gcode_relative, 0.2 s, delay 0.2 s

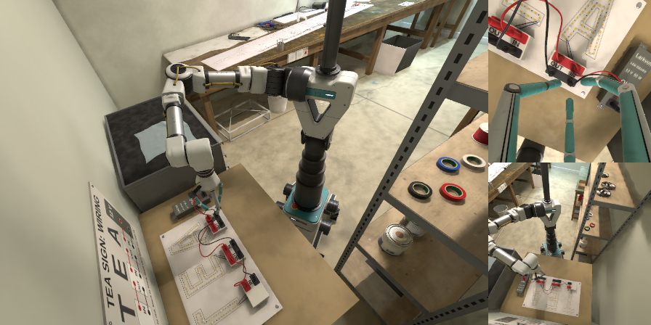R 545 -238 90, 7 -2 -100, -49 -87 -2, 39, tips 0 -24 200, 26 15 200, -21 12 199. Base. Camera 860 178 835, -56 -42 -72, -50 86 -11

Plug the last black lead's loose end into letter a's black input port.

G91 G1 X-13.3 Y7.0 Z11.8 A-5.3 B-6.9 C-2.7 S46.3
M100 (thumb) 0.0 -2.3 0.0
M100 (index) -1.5 -0.6 -0.4
M100 (middle) -2.2 1.8 0.0
